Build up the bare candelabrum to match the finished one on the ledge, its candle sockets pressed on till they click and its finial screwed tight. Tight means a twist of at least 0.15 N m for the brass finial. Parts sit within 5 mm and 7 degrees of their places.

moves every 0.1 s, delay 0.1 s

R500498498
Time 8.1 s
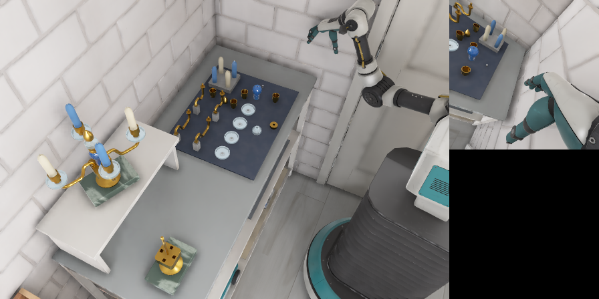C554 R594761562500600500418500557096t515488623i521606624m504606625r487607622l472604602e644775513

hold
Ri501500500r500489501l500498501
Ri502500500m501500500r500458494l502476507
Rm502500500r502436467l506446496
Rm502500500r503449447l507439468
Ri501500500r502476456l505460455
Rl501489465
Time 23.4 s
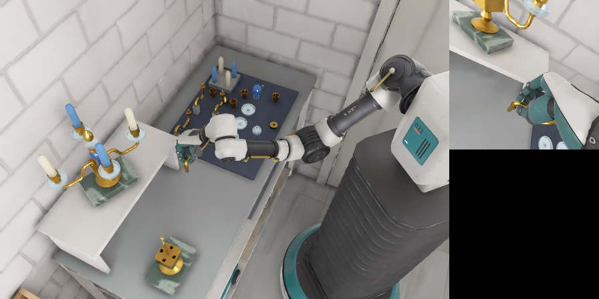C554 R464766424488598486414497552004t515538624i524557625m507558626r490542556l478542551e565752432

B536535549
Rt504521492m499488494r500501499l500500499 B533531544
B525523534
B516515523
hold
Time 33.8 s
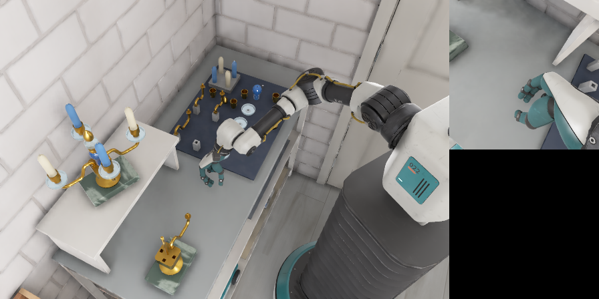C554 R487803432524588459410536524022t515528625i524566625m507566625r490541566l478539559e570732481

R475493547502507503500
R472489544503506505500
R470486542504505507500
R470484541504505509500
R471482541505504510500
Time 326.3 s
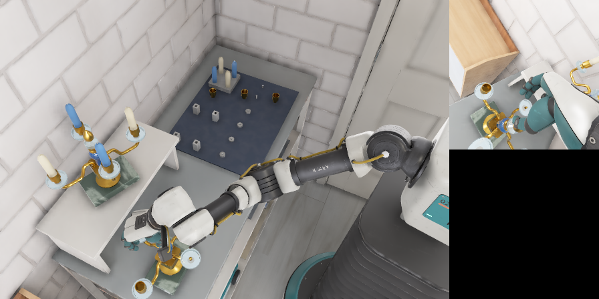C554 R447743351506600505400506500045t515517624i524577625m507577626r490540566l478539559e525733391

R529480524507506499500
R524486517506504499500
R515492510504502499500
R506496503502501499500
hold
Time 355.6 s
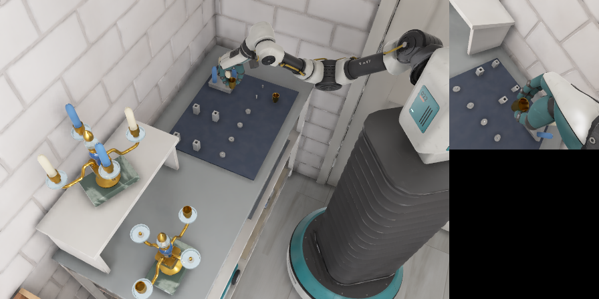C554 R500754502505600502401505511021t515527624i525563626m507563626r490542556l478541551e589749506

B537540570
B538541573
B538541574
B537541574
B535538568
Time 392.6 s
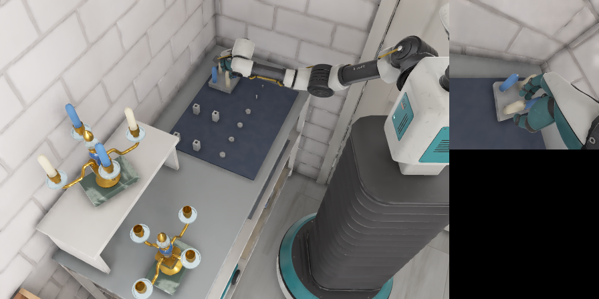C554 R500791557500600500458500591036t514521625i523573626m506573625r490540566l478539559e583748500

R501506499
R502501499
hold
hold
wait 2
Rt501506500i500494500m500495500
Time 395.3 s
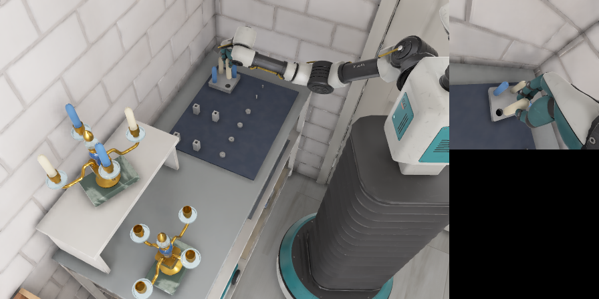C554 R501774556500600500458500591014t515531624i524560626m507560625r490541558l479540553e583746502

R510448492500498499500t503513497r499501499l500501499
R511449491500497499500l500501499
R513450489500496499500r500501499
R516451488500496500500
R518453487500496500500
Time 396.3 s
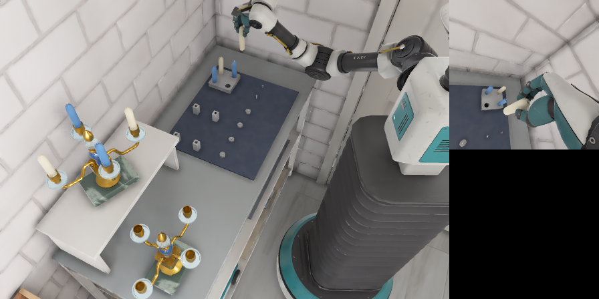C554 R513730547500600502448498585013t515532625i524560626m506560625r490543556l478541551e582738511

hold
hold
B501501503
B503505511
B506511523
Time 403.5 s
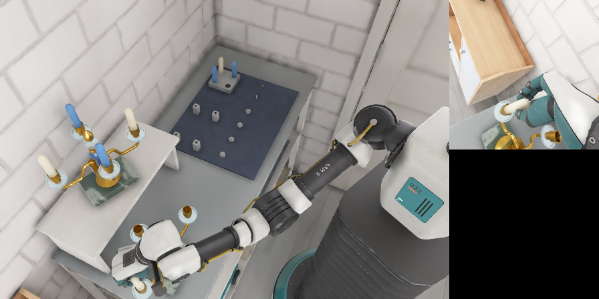C554 R438757330503600503401503483013t515532625i524560626m506561625r490543556l478541551e530732365

hold
hold
Rt502506498i499495498m500498499
Rt500499500i500499500m500499500
Rt500498500i500502500m500502500
Rt500496500i500505500m500505500
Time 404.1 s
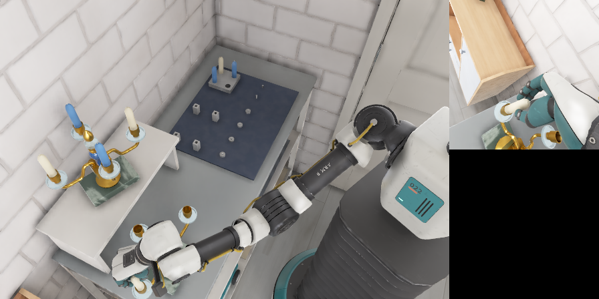C554 R438757330502600502401503483015t515530625i525561626m506560625r490543556l478541551e530732365

Rt500491500i500512500m500512500r500499502l500499501
Rt500490499i499512499m500511500r500497503l501497503
Rt500494500i499508500r500498506l501498505
Ri499502500r500499504l500499503
Rr500500503l500500502
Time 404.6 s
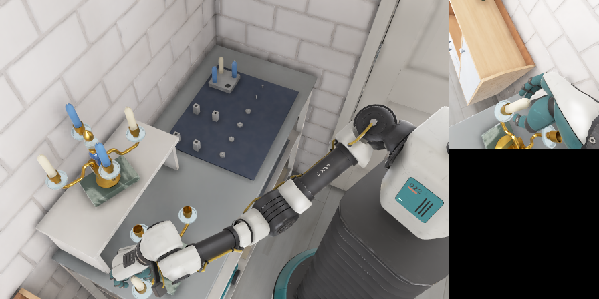C554 R438757330503600503401503483038t515520624i524574625m506573625r490540560l479539555e530732365

Ri500499500r500500502l500501503
Rr500500502
Rr500500502l500500503
R502494500r500500502
R502487500r500500502
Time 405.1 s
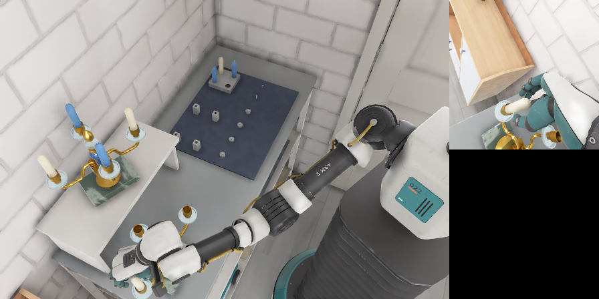C554 R438757330503600503401503483037t515520625i523573626m506573625r490540563l478540558e530732365

R502476500l501500501
R502466501r500500501
R505465512499501500500
R510473531498503499500
R517483546498503499500
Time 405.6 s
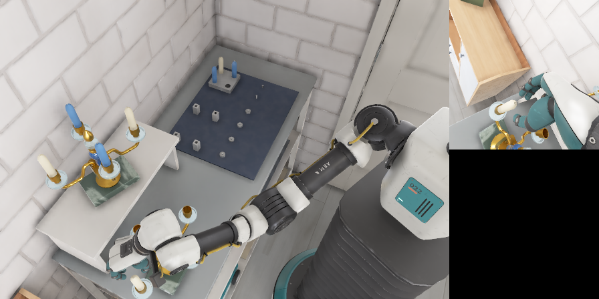C554 R439744333503600501401503484037t515520625i523573626m506573625r490540566l479539560e528729365

R523489551499502500500
R529492547
R533492542502499500500
R532493533503498499500
R528494525503498499500
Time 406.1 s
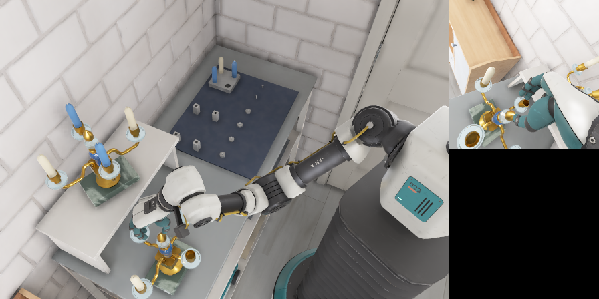C554 R452740358502600501401502486037t515520625i523573626m506573625r490540566l479539560e529742384

R520496516502498500500
R510498507
hold
hold
hold
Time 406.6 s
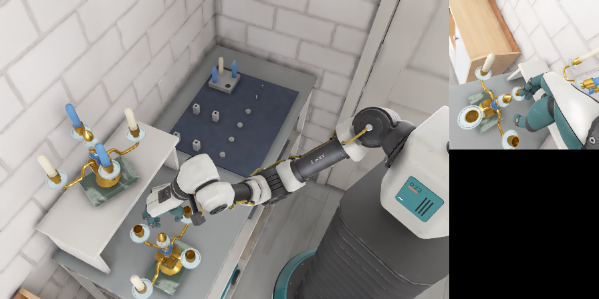C554 R458739363502600503401502484037t515520625i523573626m506573625r490540566l479539560e531746393

R502498500 B499499498
B498495493
B495490486
B492485478
B489480470
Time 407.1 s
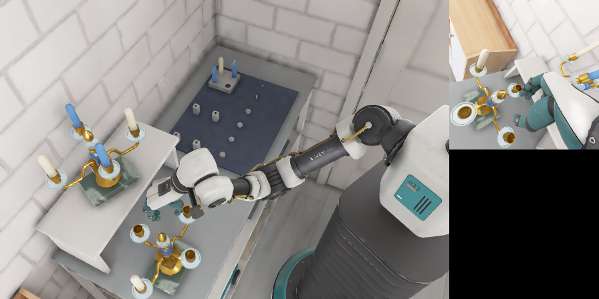C554 R458739368502600504401503486037t515520625i523573626m506573625r490540566l479539560e530746397

B487475464
B485471458
B483468452
B481466448
B479463444
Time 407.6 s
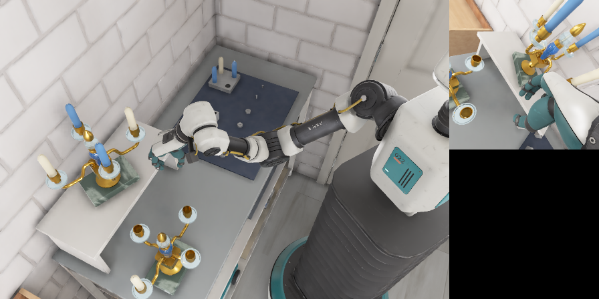C554 R457739413503600503400503502037t515520625i523573626m506573625r490540566l479539560e533746425

B479461441
B478460440
B478460440
B478460440
B479461442
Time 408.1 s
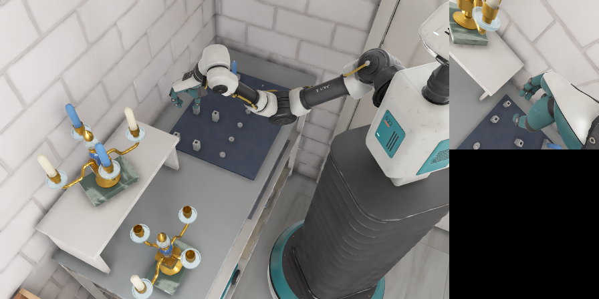C554 R468739472503600502403503524037t515520625i523573626m506573625r490540566l479539560e545746467

B479462443
B480465447
B482469452
B485472458
B487476464
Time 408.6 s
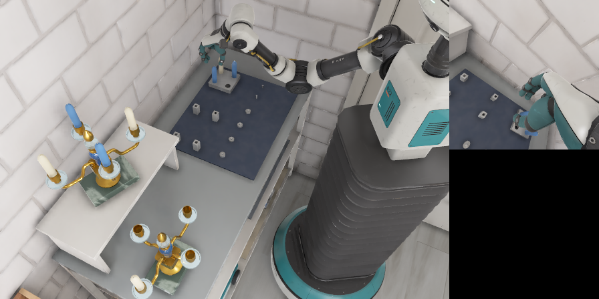C554 R489739521504600501409503542037t515520625i523573626m506573625r490540566l479539560e563746502

B490480471
B492485478
B495490486
B498496493
hold
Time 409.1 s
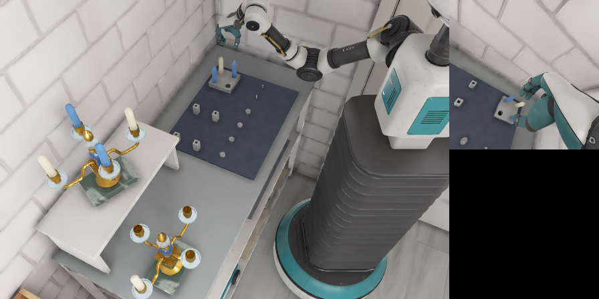C554 R501739542504600501413503550037t515520625i523573626m506573625r490540566l479539560e575746517

hold
hold
hold
hold
hold
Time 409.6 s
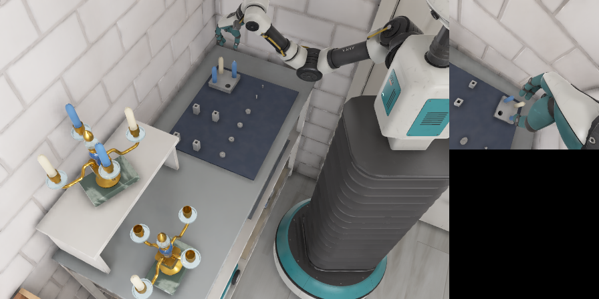C554 R501739541504600501413503550037t515520625i523573626m506573625r490540566l479539560e575746518

hold
hold
R496505505500502500500
R491512514500505501500
R488520524499507501500
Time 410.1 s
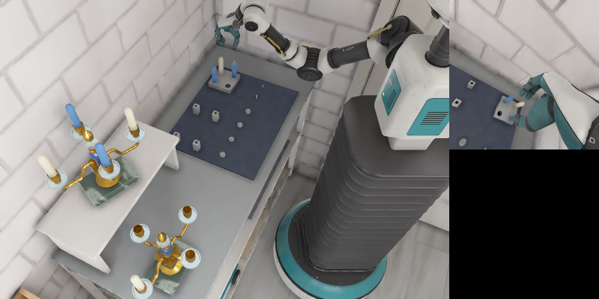C554 R499741543504600501415503552037t515520625i523573626m506573625r490540566l479539560e575746518

R487526529499509501500
R488530532500510501500
R489532534501510502500
R492533534501509502500
R495533533501509502500
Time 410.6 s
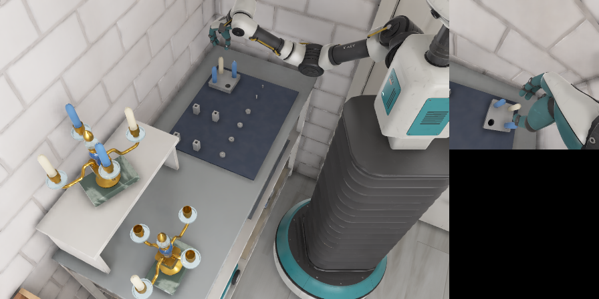C554 R492756560502600499424502565037t515520625i523573626m506573625r490540566l479539560e578745523

R499534533501509502500
R501535532501509502500
R503532527501507502500
R504527519501505502500
R503520510
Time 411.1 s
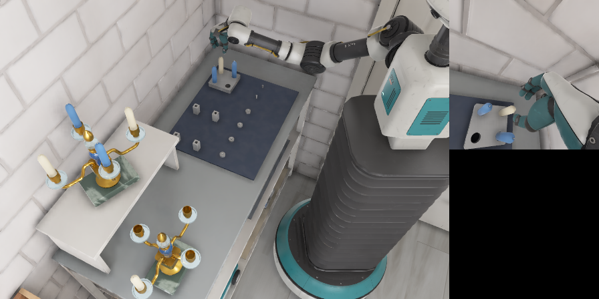C554 R492775576500600500434500575037t515520625i523573626m506573625r490540566l479539560e580744526

R502513503
R501505499
hold
hold
hold
R502503499500501500500
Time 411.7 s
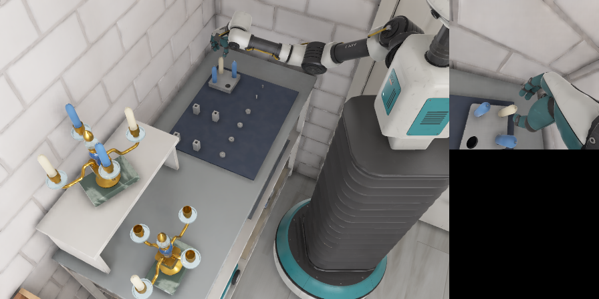C554 R492780578499600500435499576037t515520625i523573626m506573625r490540566l479539560e581745527

R502509499
R502517499500501499500
R502522499
R502523499
R502519499
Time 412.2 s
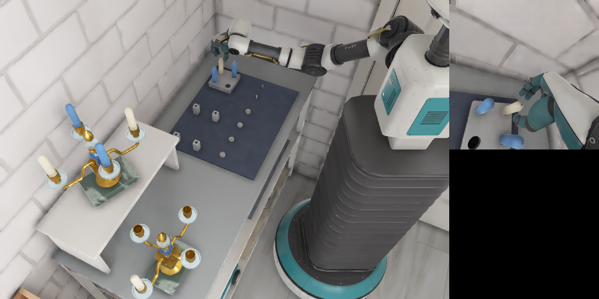C554 R492789578500600500436500577037t515520625i523573626m506573625r490540566l479539560e581746525

R501512499
R501506499
R501501499
hold
hold
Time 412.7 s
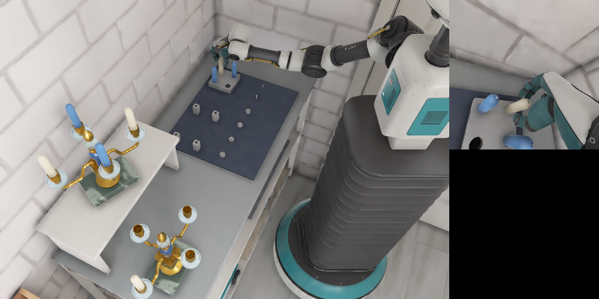C554 R492794578500600500436500577037t515520625i523573626m506573625r490540566l479539560e581747524

hold
Rt500506500i500494500m500495500
hold
Rt500506500i500494500m500495500
Rt500506500i500494500m500495500
Rt500505500i500494500m500495500
Rt500505500i500494500m500495500
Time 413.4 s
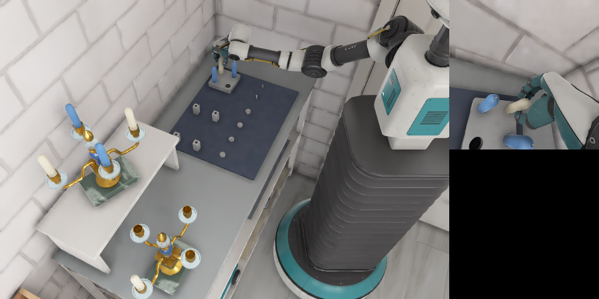C554 R492794578500600500436500577024t515527625i524566626m506567625r490540566l479539560e581747524

Rt500506500i500494500m500495500
Rt500501500i500499500m500495500
Rt500500499i500499499m500495500
Rt501506498i499495498m500499499
Rt501512497i499493498m500499498r500500499l500500498
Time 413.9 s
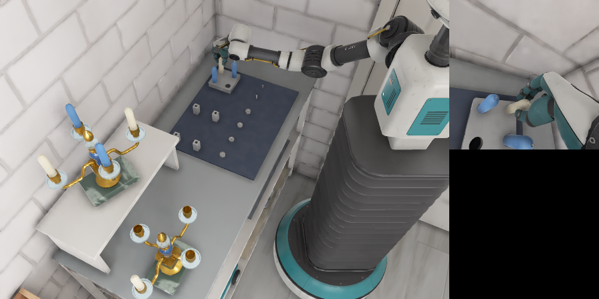C554 R492794578500600500436500577016t515530625i524561626m506560626r490540566l479539560e581747524

Rt501513497m500498498r500500497
R501495498l500500497
R501490498i499493498m500496498r500500497
R501482499r500500497l501501498
R501473499l501501498
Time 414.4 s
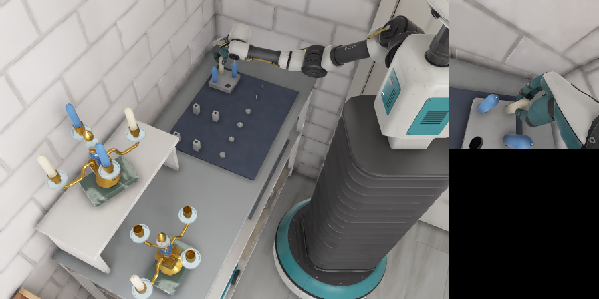C554 R492793578500600500436500577013t515532625i524560626m506561625r491540563l479539557e581747524

R501462497t501511497m500496499r500500497l501501498
R501452494500499500500l500500498
R500447490500498500500t501512497m500495499r499500497l500500498
R498448483499497500500t502513497i498492498m500494498r499501498l500500498
R496451476499496499500l500500498
